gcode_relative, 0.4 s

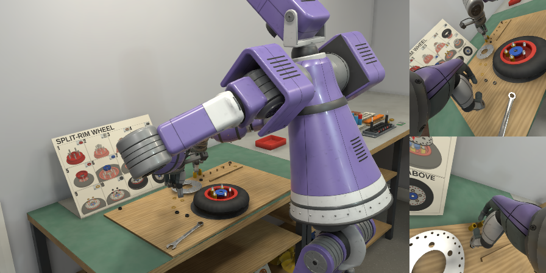R 604 -104 42, 0 0 -100, 80 -60 -1, 13, tips 18 27 107, 17 67 108, 7 44 74, -10 40 66. L 357 196 122, 0 0 -100, -86 50 0, 13, tips 17 -27 107, 17 -67 108, 7 -44 74, -10 -40 66. Base. Camera -591 967 709, 69 -65 -31, -70 -71 -5

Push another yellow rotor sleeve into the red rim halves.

T1 G91 G1 X1.5 Y-0.7 Z-0.2 A-0.4 B0.3 C-0.6 S13.7
T2 G91 G1 X0.0 Y0.0 Z0.0 A0.0 B0.0 C0.0 S13.2
